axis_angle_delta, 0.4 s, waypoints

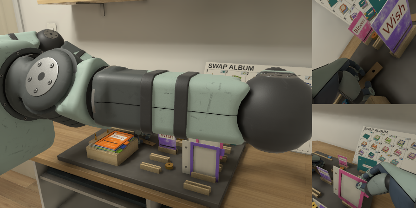R 475 -359 160, 1 65 -76, 100 0 1, 0, tips 13 34 104, 17 45 106, 3 43 105, -11 41 101. L 534 -67 21, 1 0 -100, -99 15 -1, 10, tips 15 -24 91, 15 -54 91, 5 -38 54, -8 -36 48. Base. Camera -209 -526 470, 83 45 -33, 47 -88 -3

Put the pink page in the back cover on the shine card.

right position: -0.2 4.7 6.7; rotation: -0.07 1.00 -0.01 9.1; thumb: 0.1 1.3 -0.5; index: 0.0 -0.7 -0.3; middle: 0.0 -0.3 -0.1; ring: 0.0 -0.2 0.0
left position: -0.1 0.3 5.1; rotation: -0.02 0.06 -1.00 9.7; gripper: 0.0; thumb: 0.0 -0.4 -0.2; index: 0.0 0.3 -0.1; middle: 0.0 0.0 0.0; ring: 0.0 0.0 0.0
base: 0.0 0.0 0.0
